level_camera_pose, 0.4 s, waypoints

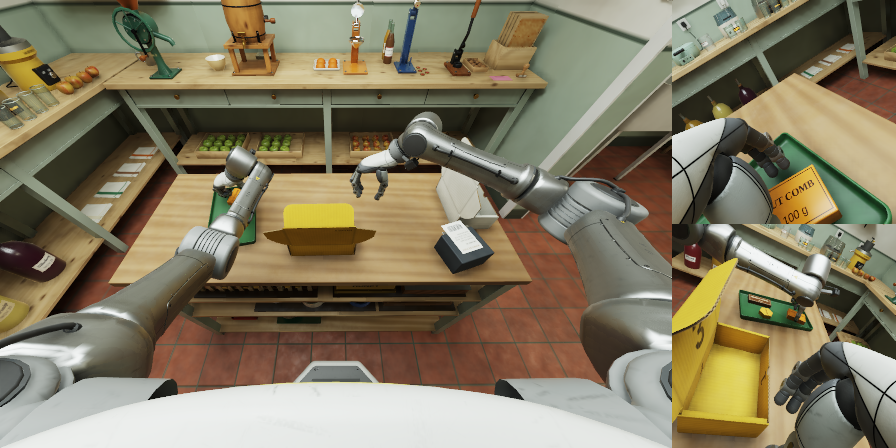R 99 493 496, -1 99 -15, -93 4 37, 40, tips 14 22 134, 25 79 135, 7 79 135, -11 80 132. L -404 641 648, 2 99 14, 99 0 -11, 75, tips 11 -6 134, 25 -96 136, 7 -97 135, -11 -43 71. Base. Head 0 52. Camera 1475, 0 79 61, 100 0 0
R525623374499599485407504537040t500500500i500500500m500500500r500500500 L399660412502599514599500489075t500500500i500500500m500500500r500500500 B500500500 E500500

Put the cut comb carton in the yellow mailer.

L399663412502599514599500489074m500502500 E500499
